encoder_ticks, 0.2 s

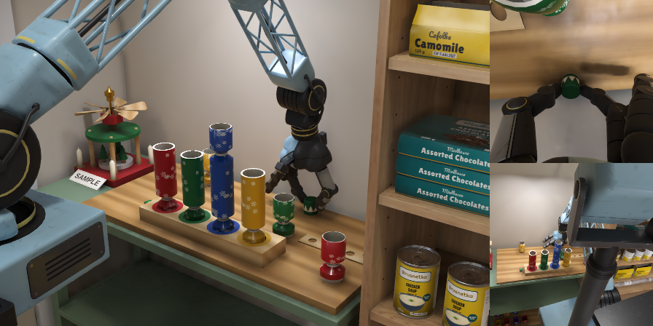R joints 12 53 1 92 2 24 -88, 829 -135 56, 21 -1 -98, 25 97 4, 28, tips 0 -28 175, 30 111 168, 0 24 177, -30 114 166. Torso joints 549. Camera -440 -733 717, 79 49 -38, 52 -85 -1
2180,2646,2064,3095,2066,2318,1051,28,0,-28,175,30,111,168,0,24,177,-30,114,166,549

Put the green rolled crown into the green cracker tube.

2180,2646,2064,3095,2066,2318,1051,14,0,-21,173,30,108,170,0,13,174,-30,106,171,549
